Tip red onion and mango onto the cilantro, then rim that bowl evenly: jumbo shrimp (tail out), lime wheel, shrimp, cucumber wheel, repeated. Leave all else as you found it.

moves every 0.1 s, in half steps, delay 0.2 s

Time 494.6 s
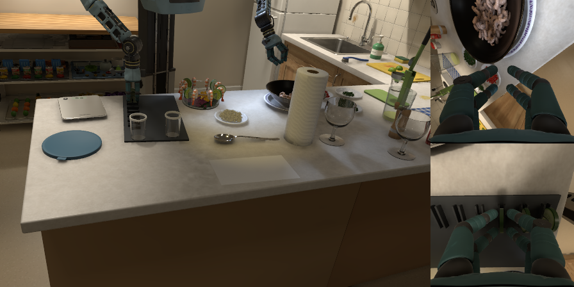C528 R424654622500600500478500597013t518485631i519515631m481515631r481485631e372545639 L593623708549581468434558547015t519516631i519485631m481484631r481515631e565553798

Rt500504500i500495500m500494499r500505500
hold
Rt500504500i500495500m500494500r500505500
Rt500504500i500495500m500496500r500505500
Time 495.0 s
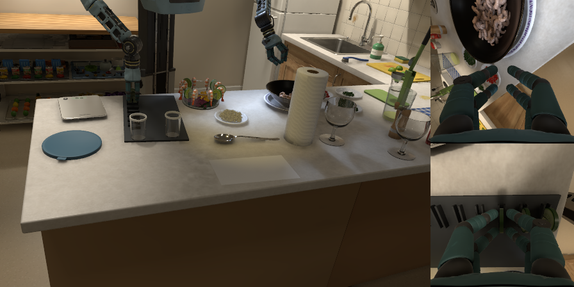C528 R424654622500600500478500597008t518488631i519512631m481511631r481488631e372545639 L593623708549581468434558547015t519516631i519485631m481484631r481515631e566553798

Rt500504500i500495500m500501500r500501500
Rt500501500i500499499m500498499r500502499
Rt500501499i500496498m500494498r500505498
hold
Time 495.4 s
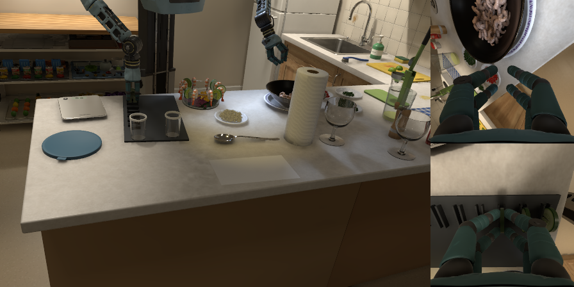C528 R424653622500600500478500597003t518490631i519510632m481510631r481490631e372545639 L593623708549581468434558547015t519516631i519485631m481484631r481515631e566553798

R499494502t500502499m500495498r500504498
R499484502
R506466496500496500500
R517448488500490500500
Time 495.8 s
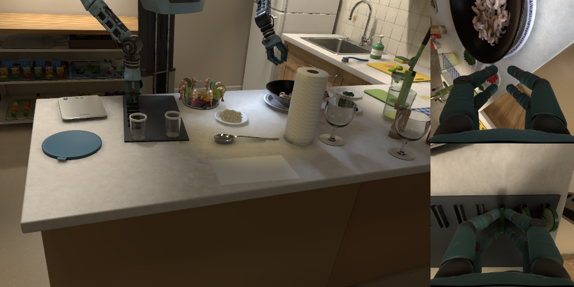C528 R424653622500600500478500597003t518490631i519509631m481509631r481490631e372544640 L593623708549581468434558547015t519516631i519485631m481484631r481515631e566553798

R546434485499478502500
R580424486498464504500
R613426498497450505500
R632434514496442507500
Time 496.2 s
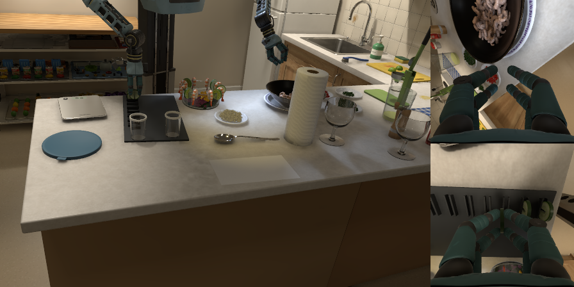C528 R430643620499600499468500595003t518490631i519509631m481509631r481490631e372543640 L593623708549581468434558547015t519516631i519485631m481484631r481515631e566553798

R639446535496440507500e583548445
R640456551496438507500e600544442
R638464564496438504500e611544448
R632472576496438504500e621544455
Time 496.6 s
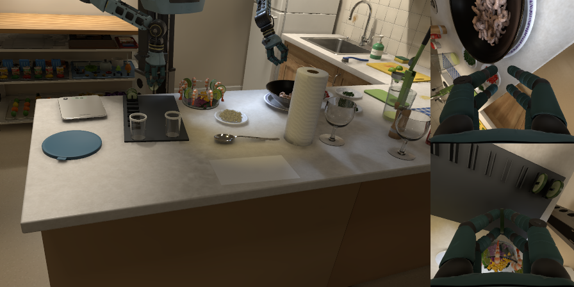C528 R453633623495600497438500579003t518490631i519509631m481509631r481490631e384551631 L593623708549581469434558547015t519516631i519485631m481484631r481515631e566553798

R626478587494438504500
R620484595494436504500
R613490605493436501500
R604496614493434501500
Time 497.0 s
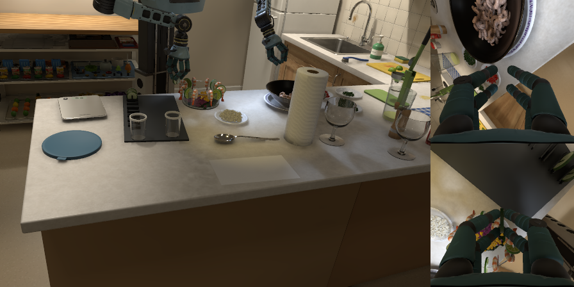C528 R475629637494599491414500551003t518490631i519509631m481509631r481490631e405558625 L593623708549581469434558547015t519516631i519485631m481484631r481515631e565553798

R591504623493434501500
R576510631493434501500
R550518625494440499500
R519522605495450497500
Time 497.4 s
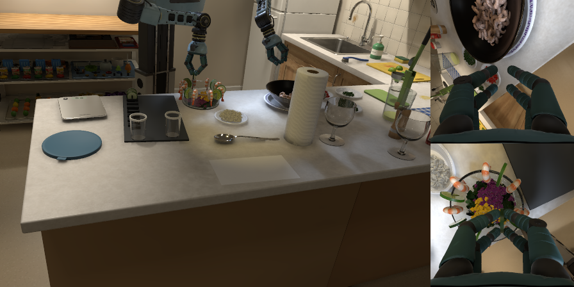C528 R492629656497599485401499515003t518490631i519509631m481509631r481490631e428564626 L593623708549581469434558547015t519516631i519485631m481484631r481515631e565553798

R497520574496464498500
R489514544
R492508521500490500500
hold
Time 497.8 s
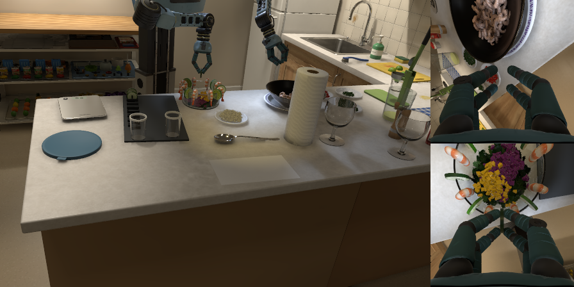C528 R494633671502598482400500491003t518490631i519509631m481509631r481490631e437568629 L593623709549581468434558547015t519516631i519485631m481484631r481515631e565553798

hold
hold
hold
R496498500m500497499
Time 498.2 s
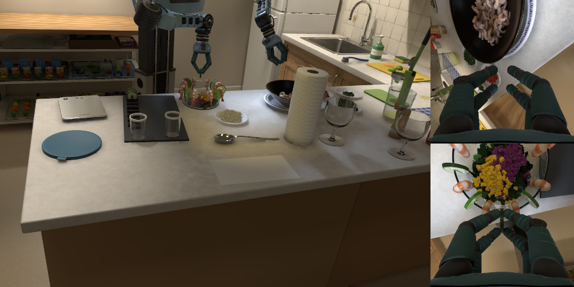C528 R494633672502598482401500489003t518490631i519509631m481509631r481490631e438569630 L593623708549581468434558547015t519516631i519485631m481484631r481515631e565553798

hold
hold
hold
hold
hold
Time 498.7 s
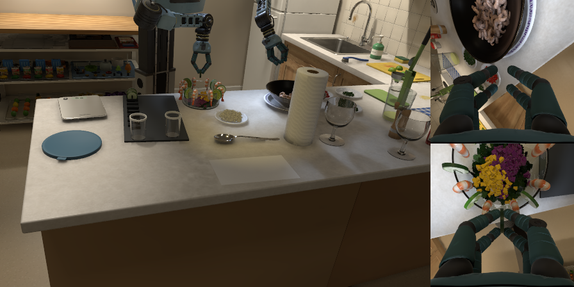C528 R494633672502598482401500489003t518490631i519509631m481509631r481490631e438569630 L593623709549581468434558547015t519516631i519485631m481484631r481515631e565553798

R498508499
R499516497501500498500
R500522496
R498522495
R498524495
R497528496
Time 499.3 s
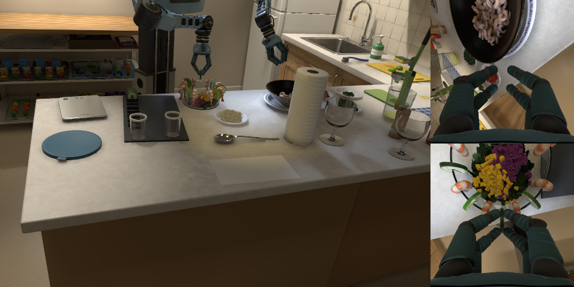C528 R494636671502598483401500489003t518490631i519509631m481509631r481490631e437570630 L593623709549581468434558547015t519516631i519485631m481484631r481515631e565553798

R498530495
R498530495
R497522496
hold
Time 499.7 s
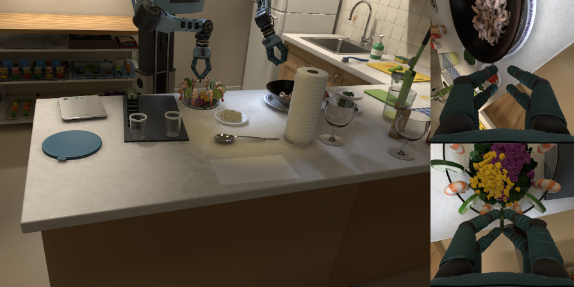C528 R494641671502598483401500489003t518490631i519509631m481509631r481490631e437571631 L593623709549581468434558547015t519516631i519485631m481484631r481515631e565553798

hold
hold
hold
hold
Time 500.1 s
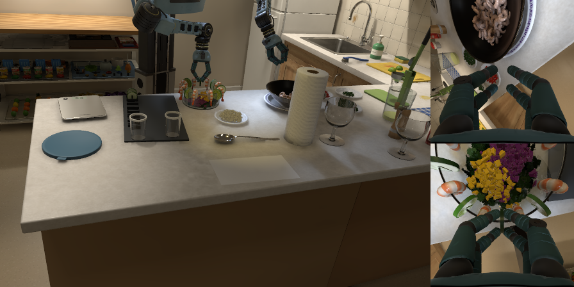C528 R494643670502598483401500489003t518490631i519509631m481509631r481490631e437572631 L593623709549581468434558547015t519516631i519485631m481484631r481515631e565553798

R496500498
R497500496
hold
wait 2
Rt500501499i500498499m500498499r500502499
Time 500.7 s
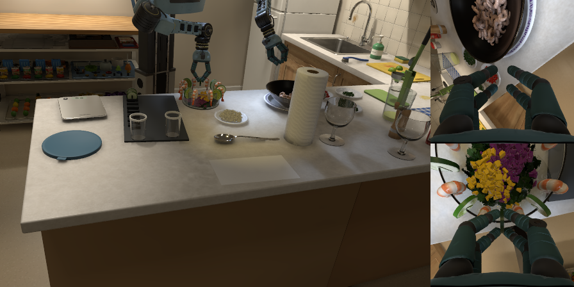C528 R494643670502599483401500489003t518490631i519509631m481509631r481490631e436572631 L593623709549581468434558547015t519516631i519485631m481484631r481515631e565553798

Rt500501500i500500499m500499500r500499500
Rt500498500i500502500m500502500r500498500
Rt500496500i500504500m500504500r500496500
Rt500496500i500504500m500504500
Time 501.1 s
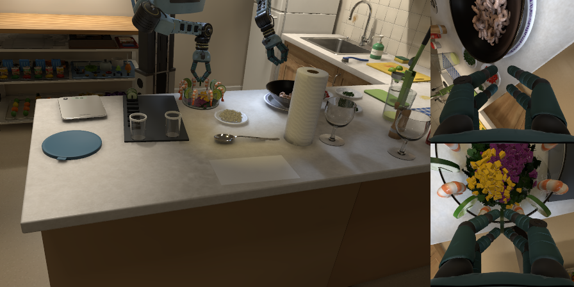C528 R494643670502599483401500489005t518489631i519510631m481510631r481489631e436572631 L593623709549581468434558547015t519516631i519485631m481484631r481515631e566553798

hold
Ri500503500m500502500
hold
R496488503
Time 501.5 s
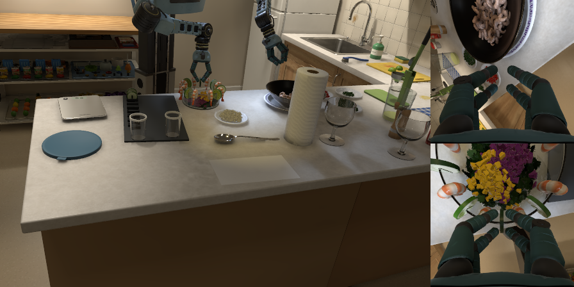C528 R494643670502598483401500489012t518486631i519514631m481513631r481486631e436572631 L593623708549581468434558547015t519516631i519485631m481484631r481515631e565553798

R495470506
R495452487500506500500m500501500
R494446450502516501500
R484450407504530500500r500499500
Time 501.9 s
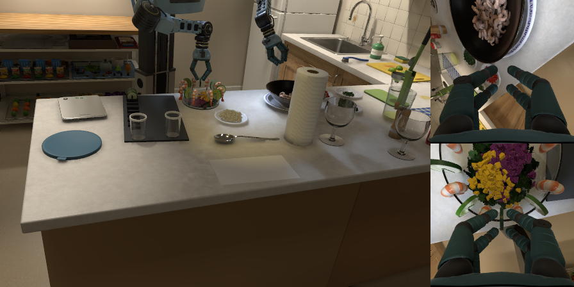C528 R494639670502598483401501490013t518486631i519515631m481514631r481486631e436570630 L593623709549581468434558547015t519516631i519485631m481484631r481515631e565553798

R466460376504540500500
R443470362506548501500
R426480361504552500500
R409488368505556498500
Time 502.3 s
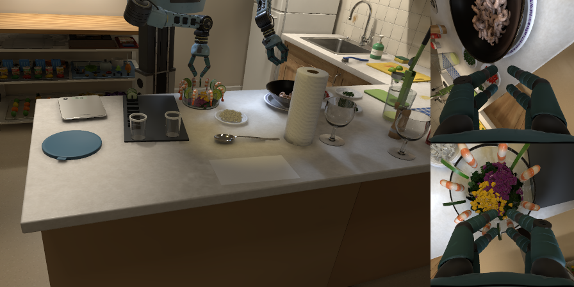C528 R490632652499599485400500510013t518486631i519515631m481515631r481485631e424564625 L593623708549581468434558547015t519516631i519485631m481484631r481515631e565553798

R395494379505560498500
R382500392506562496500
R374506404506564496500
R364514419506566496500
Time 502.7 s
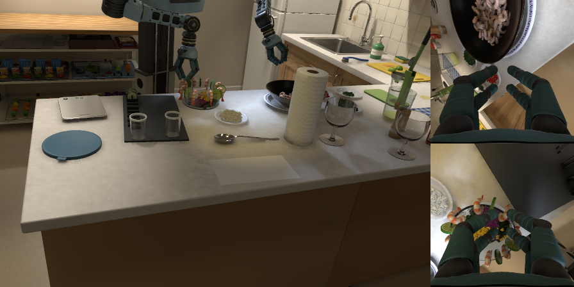C528 R474630631496599490409501543013t518486631i519515631m481515631r481485631e402557625 L593623708549581468434558547015t519516631i519485631m481484631r481515631e565552798

R356518435506568496500
R349526458504570496500
R347534484504570496500
R352542514504570496500
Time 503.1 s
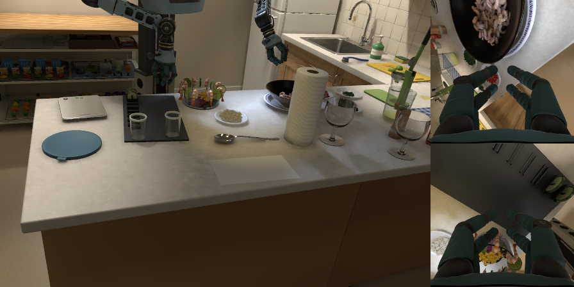C528 R450633619496600496433500574013t518486631i519515631m481515631r481485631e382550632 L593623708549581468434558547015t519516631i519485631m481484631r481515631e565553798

R365548547504566496500
R391550567503556495500e446460551
R426544573502542496500e465476534
R456532561502526496500e483490521
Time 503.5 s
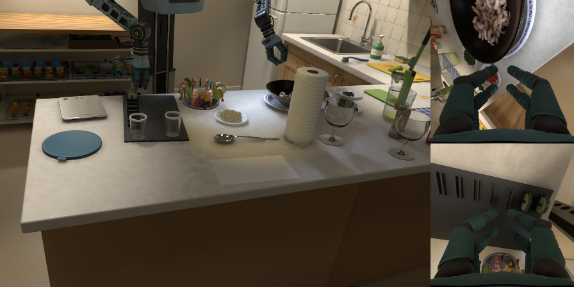C528 R427641624499600499466500594013t518486631i519515631m481515631r481485631e369541643 L593623708549581468434558547015t519516631i519485631m481484631r481515631e566553798

R480518541501514498500e490498511
Re498498504
R497502510500502500500
R498500504
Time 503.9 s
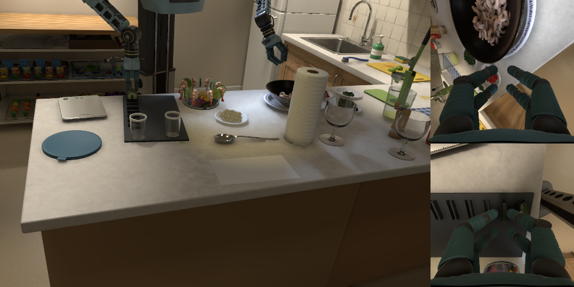C528 R422646632500600500477501597013t518486631i519515631m481515631r481485631e366539646 L593623708549581468434558547015t519516631i519485631m481484631r481515631e566553798

hold
hold
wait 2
R500500504
hold
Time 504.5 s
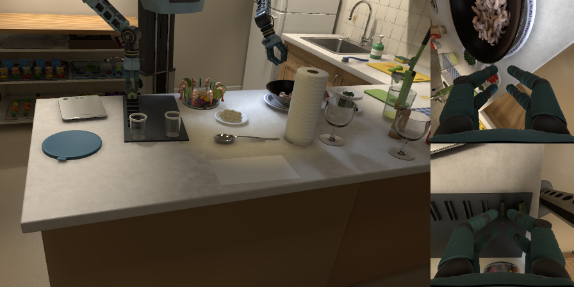C528 R422646632500600500478500597013t518486631i519515631m481515631r481485631e366539645 L593623708549581468434558547015t519516631i519485631m481484631r481515631e566552798

hold
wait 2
R499516502
R499532502
R498544504
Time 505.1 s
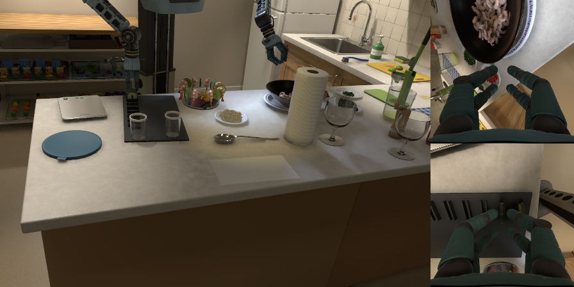C528 R422646632500600500478500597013t518486631i519515631m481515631r481485631e367539645 L593623708549581468434558547015t519516631i519485631m481484631r481515631e566552798

R499542502
R499528502
R499514502
hold
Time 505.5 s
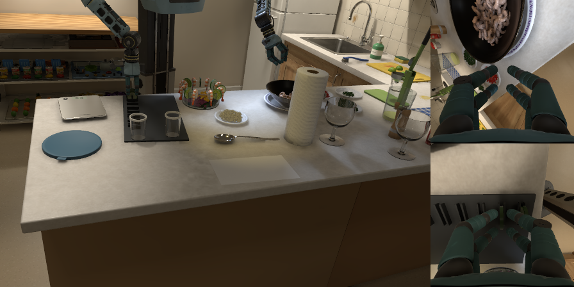C528 R422653632500600500478500597013t518486631i519515631m481515631r481485631e370543642 L593623708549581468434558547015t519516631i519485631m481484631r481515631e566552798

hold
hold
hold
Rt500505500i500496500m500495500r500504500
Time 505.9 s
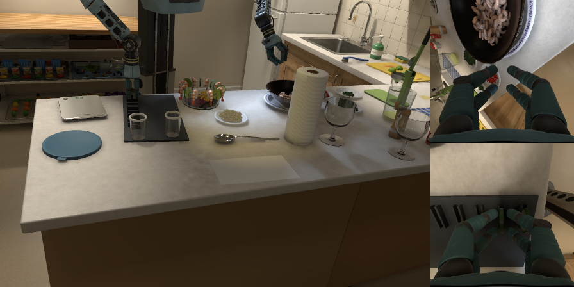C528 R422654632500600500478500597013t518486631i519515631m481515631r481485631e370543642 L593623708549581468434558547015t519516631i519485631m481484631r481515631e566552798

hold
Rt500505500i500496500m500495500r500504500
Rt500505500i500496500m500495500r500505500
Rt500505500i500496500m500495500
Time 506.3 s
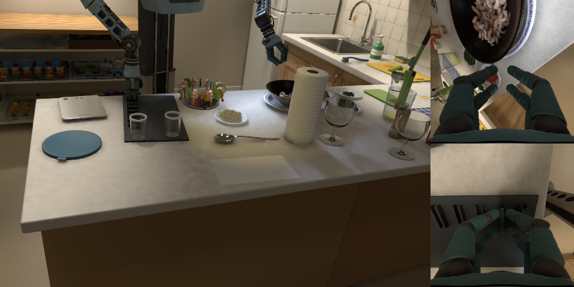C528 R422654632500600500478500597005t518490631i519512631m481511631r481488631e370543642 L593623708549581468434558547015t519516631i519485631m481484631r481515631e566552798

Rt500499500i500501500m500499500r500502500
Rt500503498i500496498m500495497r500504498
Rm500495497
R499494502r500503498
R499482502
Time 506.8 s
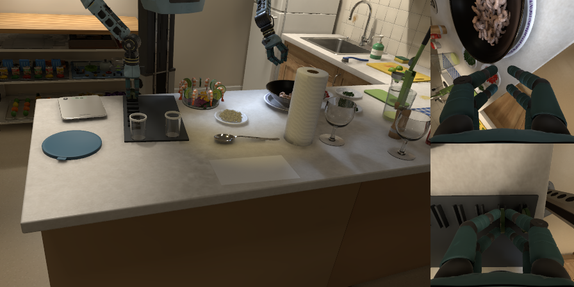C528 R422654632500600500478500597003t518492631i519510631m481509631r481490631e370543642 L593623708549581468434558547015t519516631i519485631m481484631r481515631e566552798

R501466494500504500500
R504448479499514502500m500496499
R513434455501534503500
R527420428500558504500
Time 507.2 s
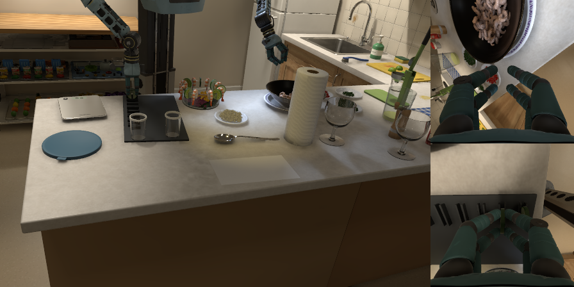C528 R422649631500600500480500598002t518492631i519510631m481509631r481490631e368541643 L593623708549581468434558547015t519516631i519485631m481484631r481515631e566552798

R543416414500580504500
R554420413500594504500
R563432426502602505500
R567444442502606505500
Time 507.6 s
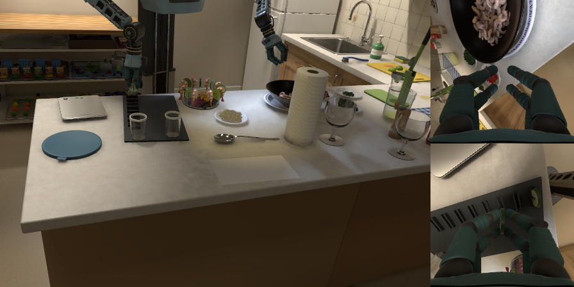C528 R428636618498600500519500598002t518492631i519510631m481509631r481490631e369541643 L593623708549581468434558547015t519516631i519485631m481484631r481515631e566552798

R568454458502606505500
R569464469502606505500
R569470483503606504500
R570476494504606502500
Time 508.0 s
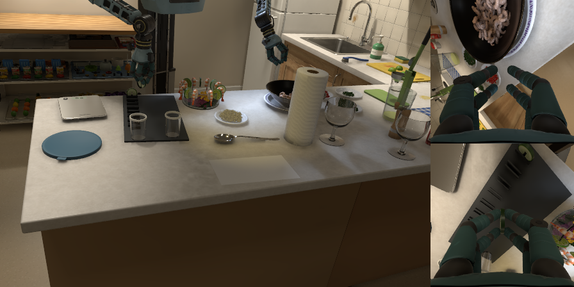C528 R439628609496600504572500569002t518492631i519510631m481509631r481490631e376545636 L593623708549581468434558547015t519516631i519485631m481484631r481515631e566552798

R569482505504606502500
R567488513504606502500e539510475
R565492526506606501500
R564496534504606500500
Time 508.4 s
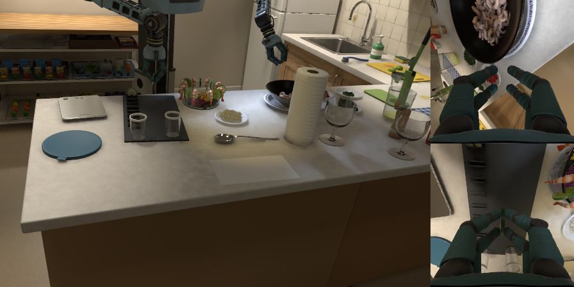C528 R451624609498600509599501514002t518492631i519510631m481509631r481490631e383548631 L593623708549581468434558547015t519516631i519485631m481484631r481515631e565552798

R560500545505606498500
R559506556504606497500
R555512570504606496500
R552516579504606496500
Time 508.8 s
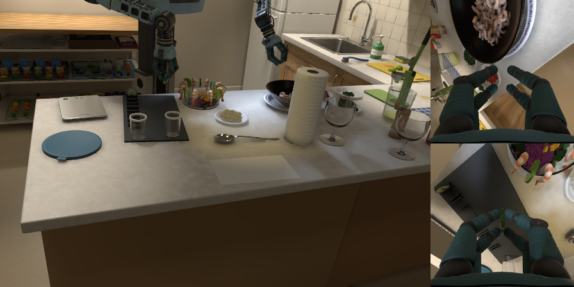C528 R462624616504599511589501455002t518492631i519510631m481509631r481490631e388549629 L593623708549581468434558547015t519516631i519485631m481484631r481515631e565553798

R545524594504606496500
R539532611503606495500
R529536613503594495500
R515534601501576494500
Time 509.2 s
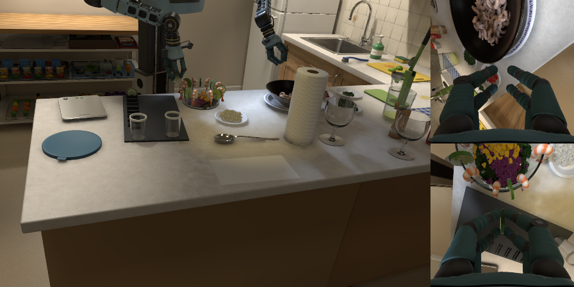C528 R470628630512599507547501412002t518492631i519510631m481509631r481490631e390553628 L593623708549581468434558547015t519516631i519485631m481484631r481515631e565553798

R506526574502550496500
R499516547502530496500
R498508521501514498500
hold
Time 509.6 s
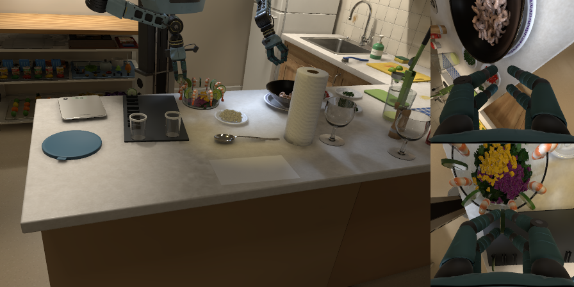C528 R473633644516599502513500401002t518492631i519510631m481509631r481490631e392556628 L593623709549581468434558547015t519516631i519485631m481484631r481515631e565553798

hold
hold
R499508502
R501520503
R504528502
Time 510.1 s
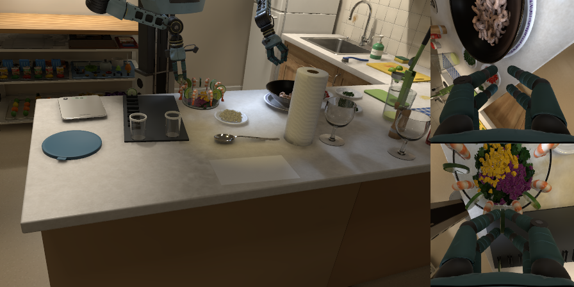C528 R473634645517599502511500401002t518492631i519510631m481509631r481490631e392557629 L593623708549581468434558547015t519516631i519485631m481484631r481515631e566553798

R504532502
R506536501
R504538502e517512497
R504528502
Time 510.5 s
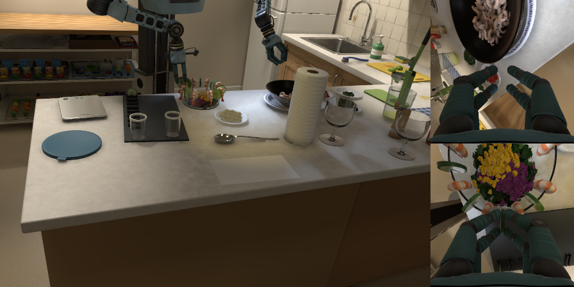C528 R474638645517599502511500401002t518492631i519510631m481509631r481490631e394559628 L593623708549581468434558547015t519516631i519485631m481484631r481515631e565553798

hold
hold
hold
hold
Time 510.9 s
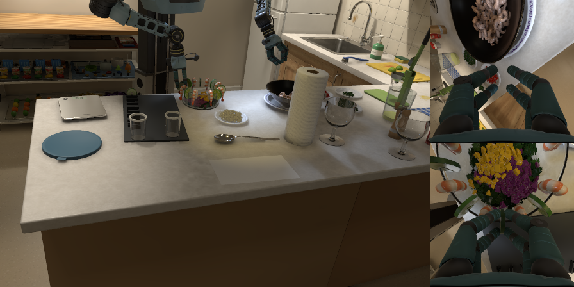C528 R474643645517599502511500401002t518492631i519510631m481509631r481490631e396560628 L593623708549581468434558547015t519516631i519485631m481484631r481515631e565552798

Rt500501499i500498499m500498499r500502499
Rt501500500i500499500m500501500r500501500
Rt500498500i500502500m500502500r500498500
Rt500496500i500505500m500504500r500495500
Rt500496500m500504500
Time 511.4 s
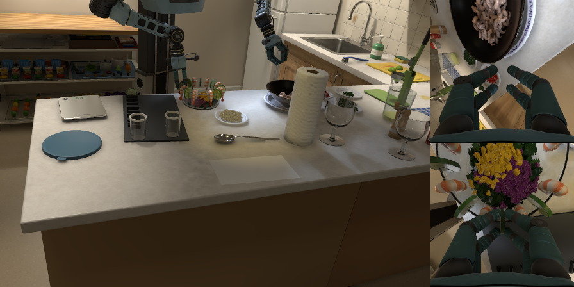C528 R474643645517599502511500401004t519490631i519511631m481510631r481489631e396560628 L593623708549581468434558547015t519516631i519485631m481484631r481515631e565552798

Rt500497500r500498500
Rt500498500
hold
R496490500i500501500
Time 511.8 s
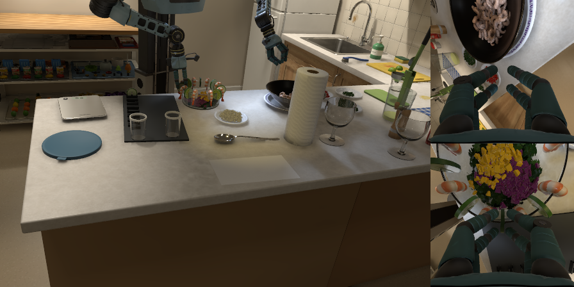C528 R474643645517599502511500401012t519487631i519515631m481514631r481486631e396560628 L593623708549581468434558547015t519516631i519485631m481484631r481515631e565552798

R493472501
R489458481t500498500i500500501m500501500
R483456449499500502500t500499500i500499500
R466464416500498504500i500499500r500499500
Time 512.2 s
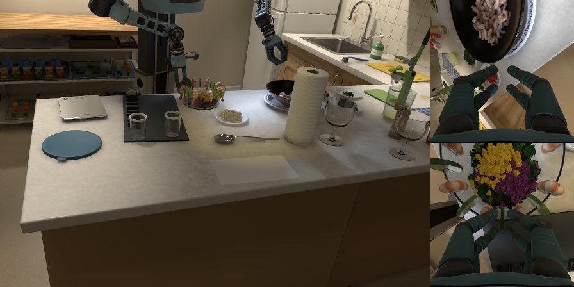C528 R474639645517599502511500401014t519486631i519516631m481514631r481486631e394559628 L593623708549581468434558547015t519516631i519485631m481484631r481515631e565552798

R442478396499496506500
R414490395498494508500
R389500409497492510500
R370508438497492510500
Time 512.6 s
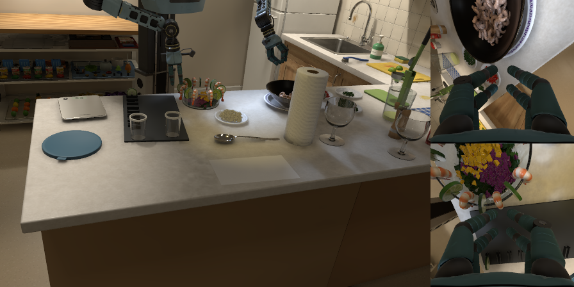C528 R466635629514599502513500401014t519485631i519515631m481515631r481485631e387553630 L593623708549581468434558547015t519516631i519485631m481484631r481515631e565552798

R359514470498492513500
R357520505498492513500
R360526535496492512500
R372532564497494510500e445456553
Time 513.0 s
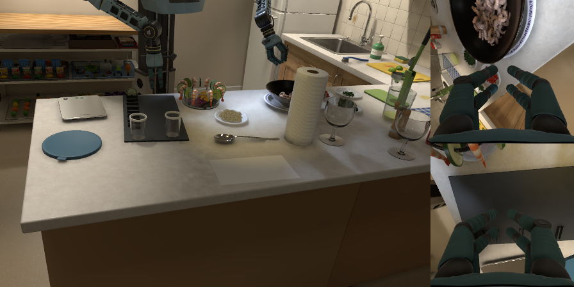C528 R443637621508600502518500402014t519485631i519515631m481515631r481485631e374545638 L593623708549581468434558547015t519516631i519485631m481484631r481515631e565552798

R388536590497494510500e455462549
R418534598
R446530591499496506500
R470522570
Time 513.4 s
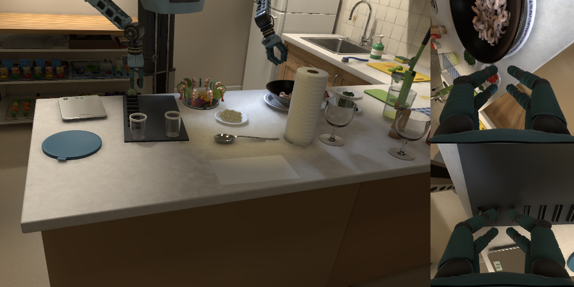C528 R424643634502600500521499402014t519485631i519515631m481515631r481485631e366538646 L593623708549581468434558547015t519516631i519485631m481484631r481515631e566553798

R485514544
hold
R498502508502500501500
R498500504
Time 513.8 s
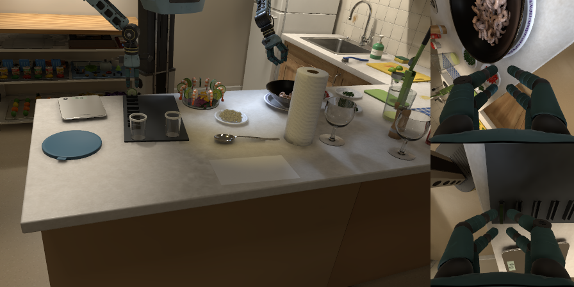C528 R420646643501600500522499403014t519485631i519515631m481515631r481485631e365537647 L593623708549581468434558547015t519516631i519485631m481484631r481515631e566553798

hold
hold
R496516500499500502500
R494532499
R496544500
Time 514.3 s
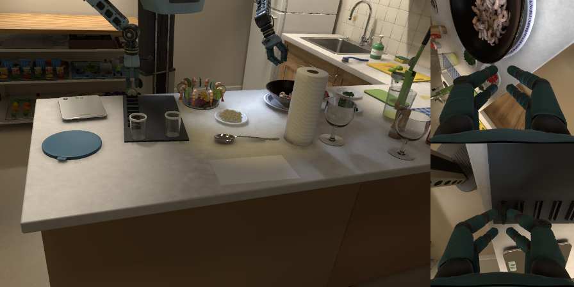C528 R420646643501600500522500403014t519485631i519515631m481515631r481485631e365537647 L593623708549581468434558547015t519516631i519485631m481484631r481515631e566553798

R497542501
R499528502
R499514502
hold
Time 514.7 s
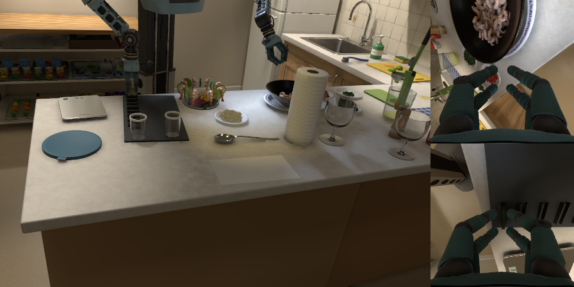C528 R419653642500600500522500403014t519485631i519515631m481515631r481485631e368541644 L593623708549581468434558547015t519516631i519485631m481484631r481515631e566553798

hold
hold
hold
Rt500504500i500495500m500494499r500504500
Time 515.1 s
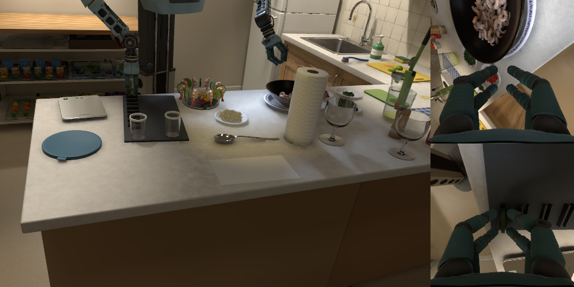C528 R419654642500600500522500403014t519485631i519515631m481515631r481485631e368542643 L593623708549581468434558547015t519516631i519485631m481484631r481515631e566553798

hold
Rt500504500r500504500
Rt500504500i500495500m500496500r500504500
Rt500504500m500496500r500504500
Rt500501500i500499500m500501500r500500501
